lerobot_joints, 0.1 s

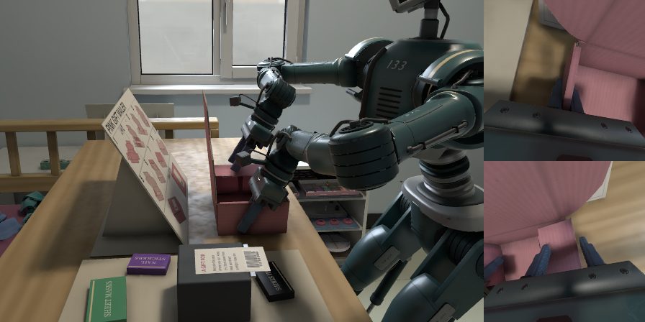R joints 83 40 -91 127 50 -88 89, 441 -114 95, 53 0 -85, 0 -100 0, 57. L joints 81 35 -102 121 44 -80 94, 444 100 24, 50 0 -87, 1 -100 0, 9. Torso joints 337. Base. Camera 556 990 458, -11 -94 -31, -99 11 2
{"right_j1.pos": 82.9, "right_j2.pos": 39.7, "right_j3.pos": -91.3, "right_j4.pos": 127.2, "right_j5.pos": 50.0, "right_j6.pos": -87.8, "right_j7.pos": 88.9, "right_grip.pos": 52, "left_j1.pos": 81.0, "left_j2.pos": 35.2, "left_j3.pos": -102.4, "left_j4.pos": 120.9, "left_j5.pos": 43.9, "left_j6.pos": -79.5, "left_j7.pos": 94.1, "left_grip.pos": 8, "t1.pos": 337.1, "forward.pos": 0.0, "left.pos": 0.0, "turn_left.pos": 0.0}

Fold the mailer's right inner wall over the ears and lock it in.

{"right_j1.pos": 81.8, "right_j2.pos": 38.6, "right_j3.pos": -93.8, "right_j4.pos": 125.8, "right_j5.pos": 47.5, "right_j6.pos": -86.1, "right_j7.pos": 90.0, "right_grip.pos": 46, "left_j1.pos": 80.9, "left_j2.pos": 35.2, "left_j3.pos": -102.6, "left_j4.pos": 121.1, "left_j5.pos": 42.8, "left_j6.pos": -79.3, "left_j7.pos": 94.2, "left_grip.pos": 6, "t1.pos": 336.3, "forward.pos": 0.2, "left.pos": 0.0, "turn_left.pos": 0.0}
